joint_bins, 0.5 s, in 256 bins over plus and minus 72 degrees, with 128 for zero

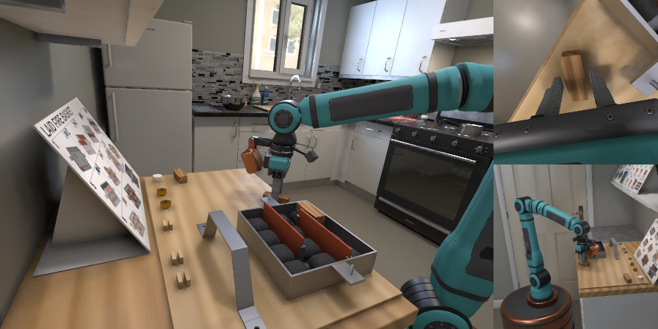R joints 29 -12 118 0 74 -1, 468 -229 39, 0 0 -100, 47 88 0, 41. Camera 716 420 355, -22 -92 -32, -98 20 7

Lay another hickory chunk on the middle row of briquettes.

128 128 128 128 128 128 85
